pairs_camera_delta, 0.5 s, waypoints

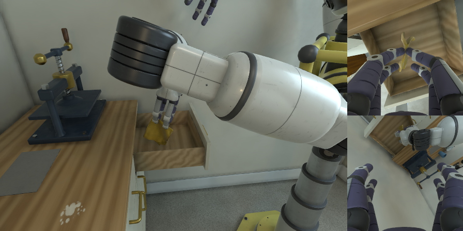R 87 -485 908, -56 77 30, -41 6 -91, 202, tips 29 -117 235, 29 116 235, -29 116 235, -29 -116 235. L -55 24 1022, -23 83 51, 24 -46 86, 1, tips 29 14 235, 29 -12 236, -29 -33 235, -29 33 235. Camera 1350, -1 -89 -46

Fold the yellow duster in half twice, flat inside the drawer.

R: position x=+0 y=+0 z=+0 rotation rx=+0.2 ry=+0.1 rz=-0.1 thumb thumb_x=+0 thumb_y=+0 thumb_z=+0 index index_x=+0 index_y=+0 index_z=+0 middle middle_x=+0 middle_y=+0 middle_z=+0 ring ring_x=+0 ring_y=+0 ring_z=+0 | L: position x=-4 y=+2 z=-20 rotation rx=-0.6 ry=-2.4 rz=-0.4 grip=-1 thumb thumb_x=+0 thumb_y=-9 thumb_z=-3 index index_x=+0 index_y=+14 index_z=-6 middle middle_x=+0 middle_y=-1 middle_z=+0 ring ring_x=+0 ring_y=+1 ring_z=+0
